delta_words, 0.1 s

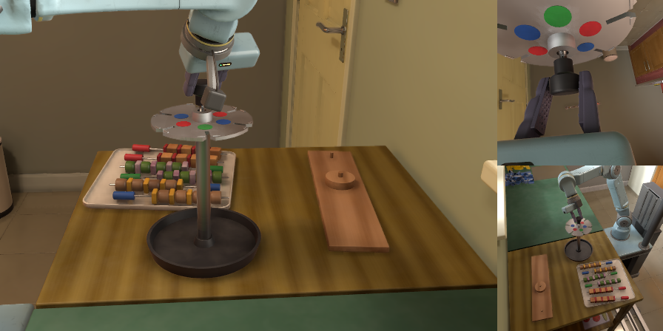R -77 226 760, -26 82 51, -89 -1 -45, 31. Base. Camera 510, 1 42 91, 100 -2 0

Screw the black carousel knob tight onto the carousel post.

R down 2 tipaway 0 close 8 B500500500
